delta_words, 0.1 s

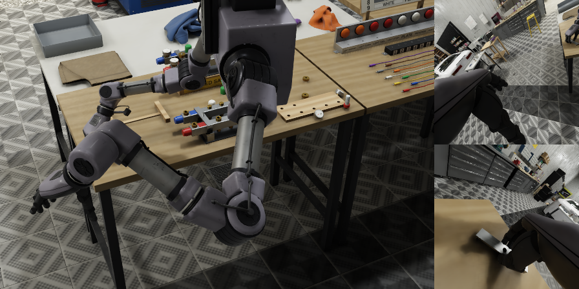R -446 1318 1670, -3 100 -3, -60 -4 -80, 17, tips 15 30 124, 22 62 125, 5 62 125, -11 40 64, -27 37 57. L -328 877 904, 0 100 0, 90 0 -43, 96, tips 15 12 123, 26 -105 124, 5 -106 125, -16 -106 122, -40 -102 103. Base. Camera 1335, 0 61 79, 100 1 0

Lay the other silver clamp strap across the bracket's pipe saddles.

R up 9 close 15t502516495i499491497m500493497r500500497l500500498 L right 0t500500500 B500500500
